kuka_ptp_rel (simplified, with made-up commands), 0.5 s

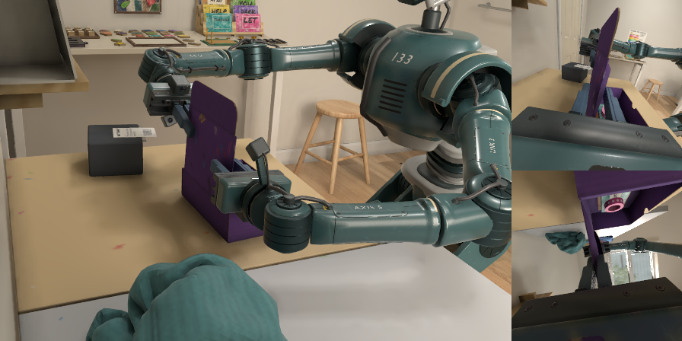R joints 85 3 -76 40 -37 72 -82, 567 119 947, -23 91 -35, -96 -27 -7, 6. L joints 58 59 -59 73 -15 71 -96, 536 255 927, 17 -99 0, -98 -17 -7, 26. Torso joints 249. Base. Camera 744 1059 1275, -28 -88 -39, -96 28 7

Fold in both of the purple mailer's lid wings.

R: PTP_REL {A1 0.02, A2 -0.01, A3 0.02, A4 -0.01, A5 -0.05, A6 0.09, A7 -0.22}
R: GRIP(0.1)
L: PTP_REL {A1 -6.86, A2 9.30, A3 3.54, A4 6.12, A5 5.22, A6 -5.45, A7 -3.37}
L: GRIP(45.8)
